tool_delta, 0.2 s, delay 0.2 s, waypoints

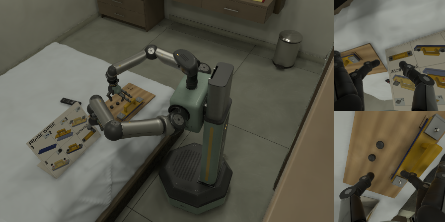R -417 1528 1613, 2 100 0, 99 -2 -11, 61, tips 0 -45 145, 23 103 129, 0 34 147, -23 103 129. L -493 1451 1278, -13 96 24, -87 0 -50, 44, tips 0 32 145, 23 -102 129, 0 -30 146, -23 -102 129. Base. Camera 1648, -2 72 70, 100 3 0

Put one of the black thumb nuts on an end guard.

R529487500501500479483t500511500i500500501m500494500r500499500 L501500499500500500501t500500500i500500500m500499500r500500500 B500500500
